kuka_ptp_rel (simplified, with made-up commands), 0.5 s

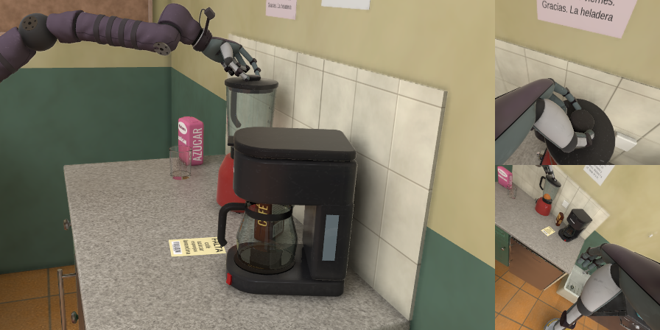R joints -23 4 -24 67 7 83 -44, 513 -339 1385, 0 0 -100, 77 64 0, 114, tips 15 -24 137, 21 109 141, 4 109 141, -13 110 136, -28 111 118. L joints 28 36 24 59 -73 36 107, 818 554 1278, 72 -15 -68, -24 -97 -4, 27, tips 20 -13 139, 17 -72 140, 7 -38 65, -9 -37 57, -23 -35 52. Torso joints 582. Camera 1288 -831 1496, -30 90 -31, 94 33 4

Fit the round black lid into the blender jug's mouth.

R: PTP_REL {A1 0.00, A2 0.08, A3 0.01, A4 -0.13, A5 0.01, A6 0.07, A7 0.03}
L: PTP_REL {A1 0.27, A2 -0.21, A3 -1.30, A4 1.92, A5 -0.99, A6 -1.77, A7 2.07}
L: GRIP(12.2)
